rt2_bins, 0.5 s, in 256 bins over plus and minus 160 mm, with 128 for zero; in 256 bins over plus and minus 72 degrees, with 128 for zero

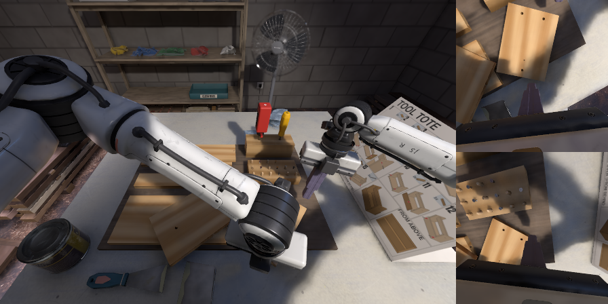R 457 -244 70, -11 11 -99, -33 -94 -7, 0. L 285 -79 69, 11 -11 -99, -33 -94 7, 0. Base. Head 0 43. Camera 153 0 528, 73 0 -68, 0 -100 0

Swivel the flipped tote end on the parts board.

0 99 180 158 128 128 81 255 173 134 140 128 128 81 255 128 128 128 128 128
